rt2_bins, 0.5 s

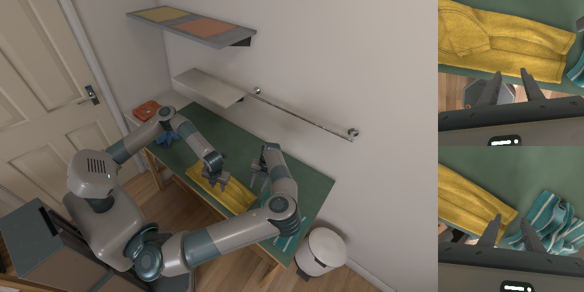R 631 -296 94, -16 0 -99, 36 -93 -6, 47. L 488 -144 94, 13 1 -99, 32 -95 3, 47. Base. Camera 75 -496 995, 52 44 -73, 66 -75 2

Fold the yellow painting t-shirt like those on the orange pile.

0 118 133 111 122 130 93 161 130 74 110 133 124 97 161 128 128 128
